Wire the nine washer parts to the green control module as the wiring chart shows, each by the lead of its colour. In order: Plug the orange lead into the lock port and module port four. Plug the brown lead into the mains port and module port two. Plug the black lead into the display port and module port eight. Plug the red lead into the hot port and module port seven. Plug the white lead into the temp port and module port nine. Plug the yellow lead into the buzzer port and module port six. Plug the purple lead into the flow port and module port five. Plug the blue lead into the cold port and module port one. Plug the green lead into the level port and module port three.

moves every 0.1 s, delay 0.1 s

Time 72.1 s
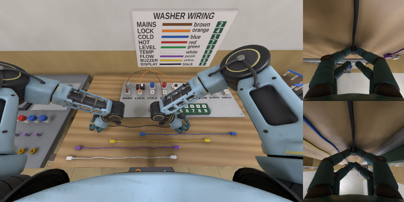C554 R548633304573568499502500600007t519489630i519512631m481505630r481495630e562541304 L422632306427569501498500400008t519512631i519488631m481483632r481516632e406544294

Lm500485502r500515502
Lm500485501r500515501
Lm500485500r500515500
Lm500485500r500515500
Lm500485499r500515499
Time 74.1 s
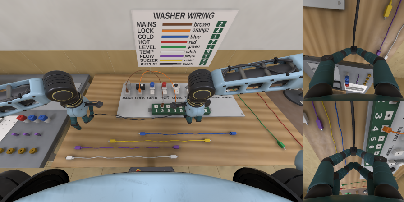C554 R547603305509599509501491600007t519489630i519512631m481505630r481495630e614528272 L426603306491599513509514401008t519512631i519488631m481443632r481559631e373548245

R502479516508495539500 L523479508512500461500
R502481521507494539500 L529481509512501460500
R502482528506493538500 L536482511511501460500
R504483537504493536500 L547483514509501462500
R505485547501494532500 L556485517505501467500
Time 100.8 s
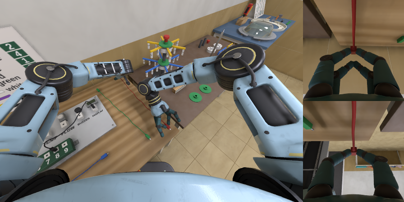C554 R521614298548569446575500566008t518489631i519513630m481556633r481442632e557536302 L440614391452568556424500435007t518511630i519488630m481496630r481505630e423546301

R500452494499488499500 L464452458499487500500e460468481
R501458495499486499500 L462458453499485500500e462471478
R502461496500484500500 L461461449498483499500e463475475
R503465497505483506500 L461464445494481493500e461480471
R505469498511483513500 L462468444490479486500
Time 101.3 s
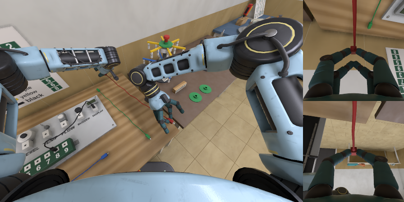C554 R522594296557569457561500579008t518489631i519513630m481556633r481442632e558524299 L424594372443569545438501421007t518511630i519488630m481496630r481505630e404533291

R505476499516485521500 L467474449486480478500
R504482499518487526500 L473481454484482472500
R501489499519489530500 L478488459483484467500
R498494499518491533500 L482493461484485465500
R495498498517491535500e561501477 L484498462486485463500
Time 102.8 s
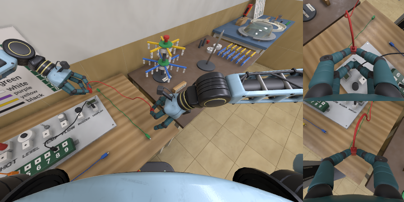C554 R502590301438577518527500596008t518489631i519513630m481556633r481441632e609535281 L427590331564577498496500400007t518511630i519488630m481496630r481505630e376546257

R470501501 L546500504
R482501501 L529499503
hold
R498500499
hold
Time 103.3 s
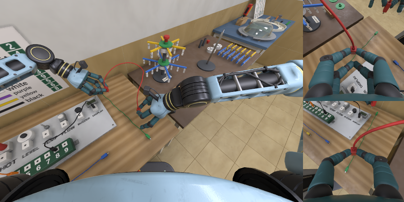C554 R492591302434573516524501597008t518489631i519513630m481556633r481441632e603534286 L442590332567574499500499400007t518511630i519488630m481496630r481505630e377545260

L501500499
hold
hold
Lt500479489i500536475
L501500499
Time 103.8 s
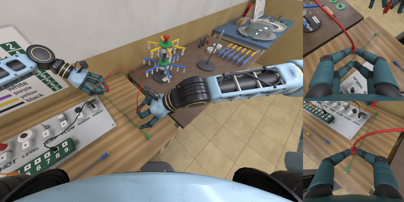C554 R492591302434573516524501597008t518489631i519513630m481556633r481441632e603534287 L442590332568574500500499400007t518511630i519488630m481496630r481505630e378546260

hold
hold
hold
hold
L501499499 B499502503
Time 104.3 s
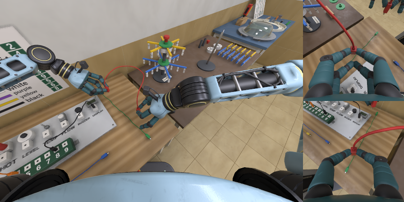C554 R492591302434573516524501597008t518489631i519513630m481556633r481441632e603534287 L442590332568574500500499400007t518512630i519488630m481496630r481505630e378546261

B497509511
B493518522
L497500498501500499500 B489528534
B486537544
B482544554
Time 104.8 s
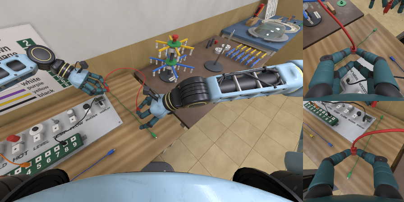C554 R491591301434573516524501597008t518489631i519513630m481556633r481441632e598534287 L442590332568574500500500400007t518512630i519488630m481496630r481505630e373546256

B479549562
B477554567
B476557571
B475559574
B474559574
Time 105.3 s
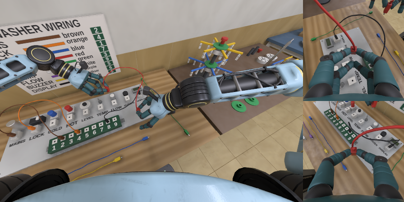C554 R492591301434573516524501597008t518489631i519513630m481556633r481441632e597534288 L443590332568573500500500400007t518512630i519488630m481496630r481505630e373546255

B475558572
B476555568
B479550563
B482544555
B485537546
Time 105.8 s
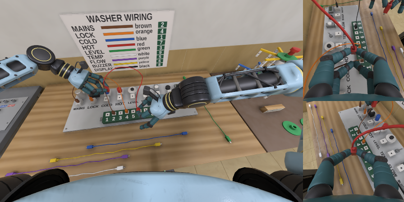C554 R493591302434574516524501597008t518489631i519513630m481556633r481441632e601534288 L443590332568573500500500400007t518512630i519488630m481496630r481505630e376546258

L503499500 B488530536
B492521525
B496511513
hold
hold
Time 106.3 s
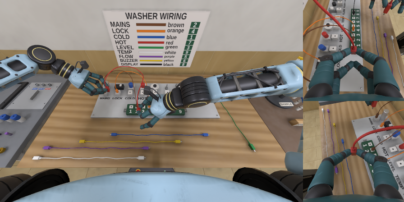C554 R493591302434574516524501597008t518489631i519513630m481556633r481441632e605535287 L443590332568573500500500400007t518512630i519488630m481496630r481505630e379546261

hold
hold
L498499498500500500500
L499499498
hold
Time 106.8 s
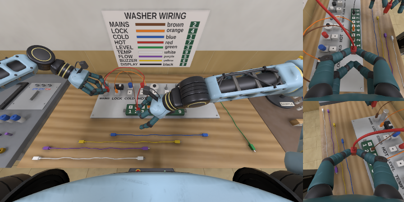C554 R492591302434574516525501597008t518489631i519513630m481556633r481441632e603534287 L443590332568573500500500400007t518512630i519488630m481496630r481505630e378546261

hold
hold
Lt501479490i499536474
hold
hold
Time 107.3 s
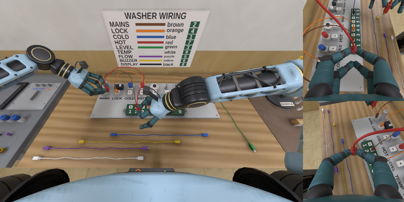C554 R492591302434573516524501597008t518489631i519513630m481556633r481441632e603534287 L442590332568573500500500400007t519512630i519488630m481496630r481505630e377546260

hold
hold
R511502507 L511501507
R522504516 L523504516
R535507526 L535507526
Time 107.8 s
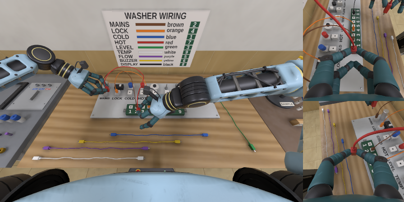C554 R494591303434574516524501597008t518489631i519513630m481556633r481441632e606535285 L444590334568573500500500400007t519512631i519489630m481496630r481505630e379545264

R543509532500500501500 L543509533
R548512535 L548512537501500499500
R550514537500500501500 L550514539e535502547
R550519537 L550519539e540504546
R549523536500501501500 L548523537
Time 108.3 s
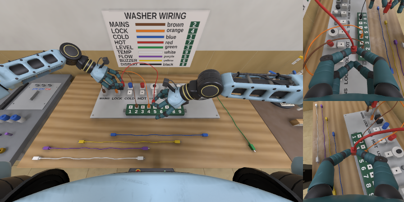C554 R512596317433573516524501597008t518489631i519513630m481556633r481441632e617543273 L463596348568573499499499400007t519512631i519489630m481496630r481505630e392546283

R544527532 L543528533502499499500
R537530527 L536531528
R525531519 L525533519
R515530511e498507505 L515531512
R507520505 L507521505
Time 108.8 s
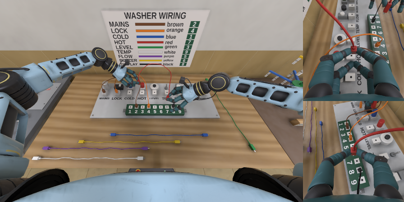C554 R528608329432572516525502597008t518489631i519513630m481556633r481441632e619550269 L478608361569572499499500400007t519512631i519489630m481496630r481505630e406553294

Lt499478489i500535476
hold
R500500499
hold
L500500499
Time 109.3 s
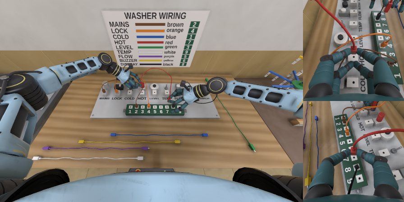C554 R530612331433572516525502597008t518489631i519513630m481556633r481441632e619550270 L480612362569572500500501400007t518512631i519489630m481496630r481505630e407554295

hold
hold
hold
hold
L499499499
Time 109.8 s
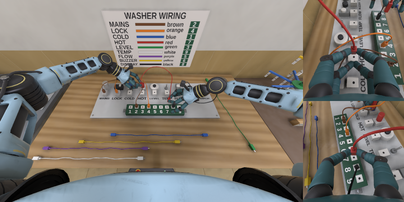C554 R530612331433572516525502597008t518489631i519513630m481556633r481441632e619550270 L480612362569572501500501400007t518512631i519489630m481496630r481505630e407554295

R499499499 L498499499
R498499499
hold
hold
hold
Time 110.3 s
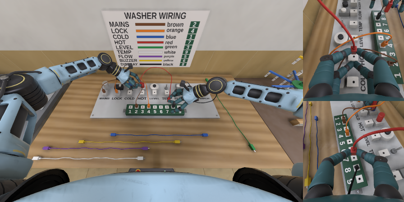C554 R529612331433572516525502597008t518489631i519513630m481556633r481441632e619550270 L479612362569572501500501400007t518512631i519489630m481496630r481505630e407554295

hold
R500508498 L500508498499500500500
R500518498 L500518498497501500500
R500525498 L500526498
R500527499501499500500 L501527499498500500500e512513505
R500523499 L500523499
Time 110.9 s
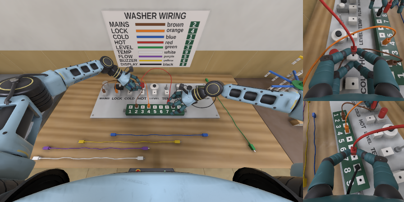C554 R529619330432572516525502597008t518489631i519513630m481556633r481441632e618552271 L479620362569572498499498400007t518512631i519489630m481496630r481505630e410558296

R500518499 L500517498t500476487i500533479
R500512498 L500513498500500500500
R500509499 L500510498
R499507499 L500507499
R499506499 L500505499
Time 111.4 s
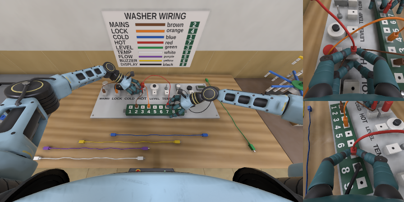C554 R529626331432572516524501597008t518489631i519513630m481556633r481441632e617555272 L480626362569572498499497400007t518512630i519489630m481496630r481505630e412561297

R499505499 L500506498
R499506499 L501507498
R499508499 L501509498
R499509499 L501510498
R499510499 L501511498
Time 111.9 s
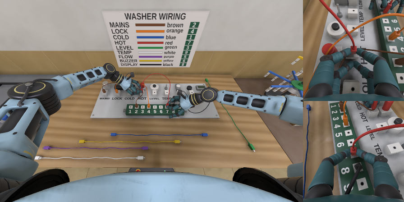C554 R529627331432571517524500597007t519489631i519512630m481556633r481441632e617556274 L479627362570571498500498400007t519512630i519489630m481496630r481505630e412563297

R499511500 L501512499
hold
hold
R499504499 L502506498
R499501499 L502503499
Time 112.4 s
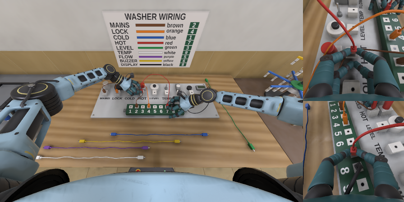C554 R529628332432571517524500597007t519489631i519512630m481556633r481441632e616557274 L479628363570571498500498400007t519512630i519489630m481496630r481505630e413563298

R499501499499500499500
hold
hold
hold
hold
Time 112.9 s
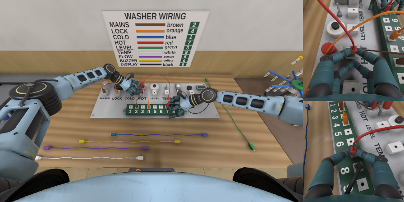C554 R529628331432571517525501597007t519489631i519512630m481556633r481441632e616556273 L479627362570571498499498400007t519512630i519489630m481496630r481505630e412563297

hold
L501502498
hold
L501504498
L501506498
L501509498
L501511498
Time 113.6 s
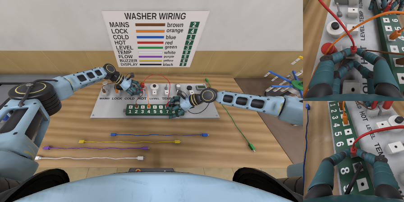C554 R529628331432571517525501597007t519489631i519512630m481556633r481441632e616556273 L479628362570571498499498400007t519512630i519489630m481496630r481505630e412563297

L501511498
hold
L502507498
L502503498
hold
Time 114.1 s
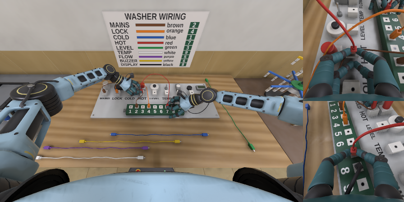C554 R529628331432571517525501597007t519489631i519512630m481556633r481441632e616556274 L479628362570571498499498400007t519512630i519489630m481496630r481505630e412563297

hold
hold
hold
hold
L501504499
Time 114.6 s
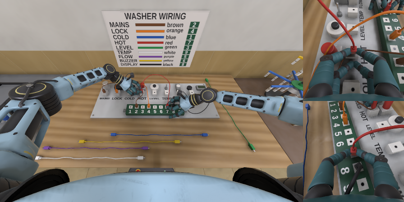C554 R529628331432571517525501597008t519489631i519512630m481556633r481441632e616556273 L479628362570571498499498400007t519512630i519489630m481496630r481505630e412563297

hold
R500501499t500508497i500487495m500503500r500493498 L501503498t500479489i500531481m500529479r500471479
R500499499500500500500t500499500i500499500m500501500r500501500 L500500498500500500500t500489495i500517492m500514491r500486491
Rt500498500i500502500m500502500r500499500 L500499498t500502500i500500499m500494499r500505499
R499498499t500496500i500504500m500503501r500498501 L500498498t500506501i500494501m500487501r500512501
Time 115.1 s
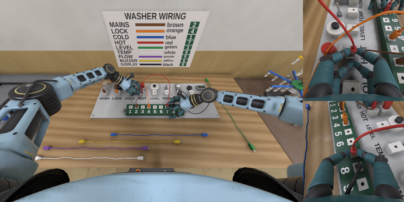C554 R529628331432571517525501597011t519487631i519514631m481558633r481440631e617556273 L479627362570571498500498400009t519513630i519488630m481494630r481507630e412563296

R499494499500499498500t500484500i500517500m500505500r500495501 L500494498500500502500t500506501i500493501
R500489499500498495500t500462499i500540499m500505499r500496500 L499489499500500505500t500505501i500494501m500491501e501486503
R502481499499496488500t500467499i500533500m500504498e495481510 L497481499500501512500t500502500i500497500m500495500
R504474499497493479500t500480499i500521499m500504498r500499499e489471516 L495473499501501521500i500499500r500502500e504480506
R508468501497491472500i500507500e482465522 L492467499501501528500t500499500i500501500m500499500e512454508
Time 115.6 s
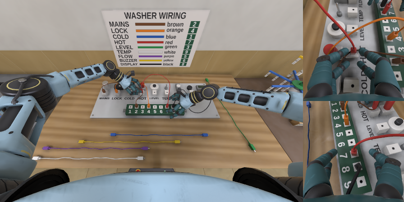C554 R530622330440579513520499598082t519451631i519549631m481564632r481435631e615550275 L479622361561579497499498400022t519519631i519481631m481482631r481517631e411556297

R511466502496490467500i500502500 L488465499501500533500e521446509
R514464502496490464500r500499500 L485463500501500536500e531442509
R517461502496490462500m500499500r500502500 L482462499502500538500e535451507
R520456502497490465500m500497500r500505500 L479456498502500535500e530457502
R525449501498492473500m500494500r500508500 L474449494501500527500e516461495
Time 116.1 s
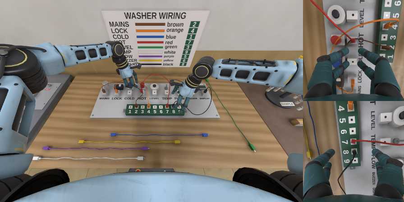C554 R537607331485599502505499600085t519449631i519551631m481564631r481436631e605534284 L471607361515599499499500400020t519518631i519482631m481482631r481518631e421534299

R524446500498495483500m500492500r500509500 L475445485500500517500e499465489
R518447498m500491500r500509500 L481448474e486468483
R510452498m500491500r500508500 L490453465
R504458499r500505500 L495459461
R501469499 L498468467
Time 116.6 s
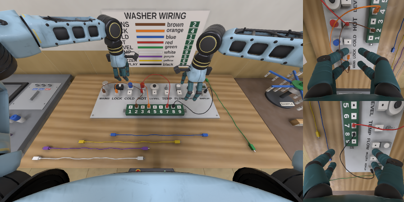C554 R545586331499600500500500600085t519449631i519551631m481552631r481448631e604525282 L464586351500600501499501400020t519518631i519482631m481482631r481518631e415520292

R500482499 L499481479
hold
hold
hold
L500500499500500500500
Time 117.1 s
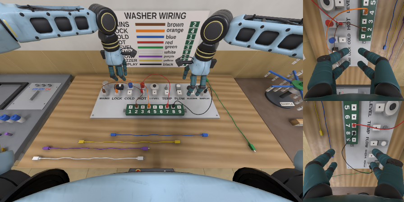C554 R545581331500600500500500600085t519449631i519551631m481551631r481449631e603524281 L464581346500600500499500400020t519518631i519482631m481482631r481518631e413518289

hold
hold
hold
hold
L505498507500500494500
L511498515500500487500
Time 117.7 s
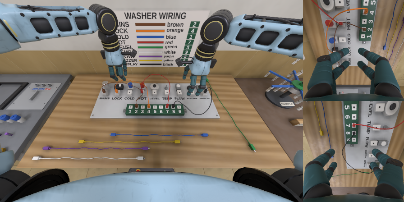C554 R545581331500600500500500600085t519449631i519551631m481551631r481449631e604524281 L464581346500600500499500400020t519518631i519482631m481482631r481518631e413518289

L514501520500500479500
L514506521500500474500e490524506
L513513521501500469500e484530504
L512520520501500465500e481537503
L511534518501499464500
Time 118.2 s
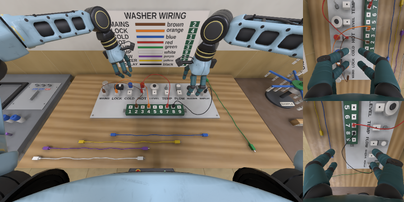C554 R545581331499600500500500600085t519449631i519551631m481551631r481449631e604524281 L471583355534594499499499400020t519518631i519482631m481482631r481518631e408529292

L509547515501499466500
L507557512501499475500
L505559508501499484500
L504552504
L503542501e508523506
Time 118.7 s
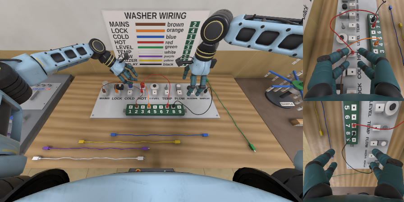C554 R545581331500600500500500600085t519449631i519551631m481551631r481449631e604524281 L475604361567574499499500400020t519518631i519482631m481482631r481518631e405549294

L501526499
hold
hold
hold
L500500499
